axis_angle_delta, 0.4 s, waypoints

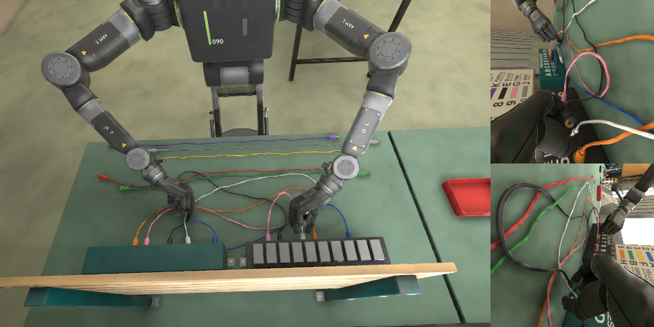R 560 -181 30, 72 2 -69, -1 100 1, 7, tips 15 31 124, 16 63 125, 7 43 75, -10 40 66, -21 39 59. L 635 187 61, 72 -4 -69, 4 100 -2, 9, tips 15 -30 124, 15 -64 126, 7 -43 74, -9 -41 66, -21 -39 59. Base. Camera 832 32 809, -50 -1 -87, 4 100 -3

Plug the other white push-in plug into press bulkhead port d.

right position: 0.1 0.2 0.1; gripper: 0.0; thumb: -0.1 0.4 0.0; index: 0.0 -0.6 0.0; middle: 0.0 0.0 0.0; ring: 0.0 0.0 -0.1; little: 0.0 0.0 0.0
left position: 0.0 0.0 0.0; gripper: 0.9; thumb: 0.0 0.1 0.0; index: 0.0 0.0 0.0; middle: 0.0 0.0 0.0; ring: 0.0 0.0 0.0; little: 0.0 0.0 0.0
base: 0.0 0.0 0.0
